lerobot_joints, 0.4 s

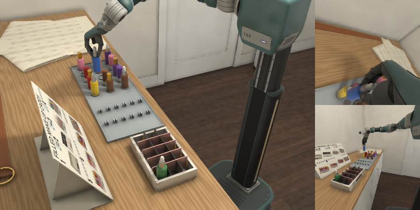R joints 85 78 -91 98 51 -80 85, 520 -493 233, -1 0 -100, 50 -87 0, 13, tips 15 33 124, 24 61 126, 6 61 125, -10 41 56, -22 42 51. Torso joints 819. Base. Camera 1141 661 913, -52 -61 -60, -77 64 2
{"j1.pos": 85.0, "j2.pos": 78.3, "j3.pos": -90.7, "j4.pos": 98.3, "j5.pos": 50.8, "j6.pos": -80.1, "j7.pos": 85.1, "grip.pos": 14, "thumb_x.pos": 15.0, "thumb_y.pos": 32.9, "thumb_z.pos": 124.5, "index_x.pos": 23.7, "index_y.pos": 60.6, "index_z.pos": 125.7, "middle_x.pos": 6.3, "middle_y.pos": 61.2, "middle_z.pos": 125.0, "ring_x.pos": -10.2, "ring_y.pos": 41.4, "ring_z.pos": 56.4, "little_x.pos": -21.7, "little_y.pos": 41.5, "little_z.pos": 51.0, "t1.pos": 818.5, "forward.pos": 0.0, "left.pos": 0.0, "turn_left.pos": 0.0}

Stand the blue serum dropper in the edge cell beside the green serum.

{"j1.pos": 85.7, "j2.pos": 68.0, "j3.pos": -91.2, "j4.pos": 104.6, "j5.pos": 50.5, "j6.pos": -90.8, "j7.pos": 97.9, "grip.pos": 0, "thumb_x.pos": 17.0, "thumb_y.pos": 47.6, "thumb_z.pos": 120.3, "index_x.pos": 22.5, "index_y.pos": 52.4, "index_z.pos": 123.2, "middle_x.pos": 6.1, "middle_y.pos": 55.0, "middle_z.pos": 122.6, "ring_x.pos": -10.1, "ring_y.pos": 43.3, "ring_z.pos": 55.5, "little_x.pos": -21.3, "little_y.pos": 41.5, "little_z.pos": 50.8, "t1.pos": 817.7, "forward.pos": -0.1, "left.pos": -0.1, "turn_left.pos": 0.0}
